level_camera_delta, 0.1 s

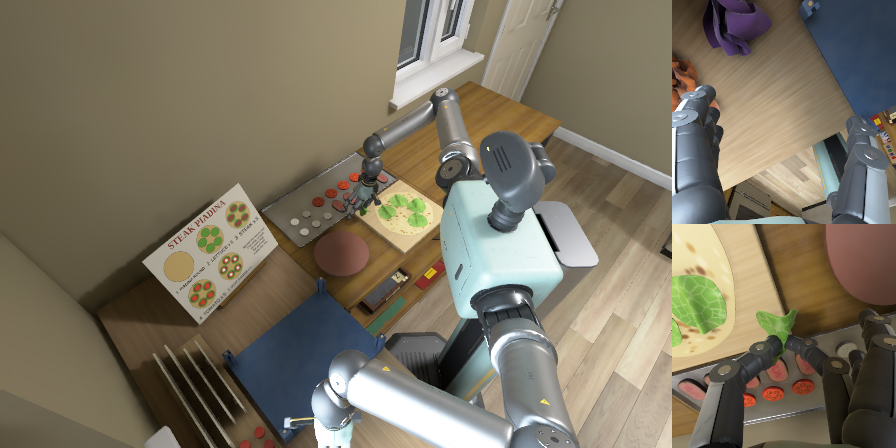R 120 1121 1033, -8 100 6, -87 -4 -50, 0, tips 0 -11 146, 23 78 145, 0 7 147, -23 78 145. L 2 921 175, 0 100 0, -3 0 100, 126, tips 0 76 145, 23 -74 147, 0 -74 147, -23 -74 147. Base. Camera 1216, 1 77 64, 100 -1 0

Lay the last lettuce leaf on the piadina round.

R551501490497509497500t500506497i500502499m500491496r500502499 L500500500500500500500 B500500500
